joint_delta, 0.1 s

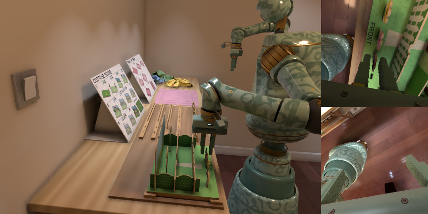R joints 31 121 -19 138 -92 89 -173, 283 -384 231, -1 0 -100, 0 -100 0, 110. L joints 136 121 -131 127 111 -118 -21, 258 487 66, 0 0 -100, 96 29 0, 17. Torso joints 317. Base. Camera 143 1210 461, 35 -88 -32, -92 -39 3

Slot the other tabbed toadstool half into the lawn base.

L492495514503512495506500 B500500500
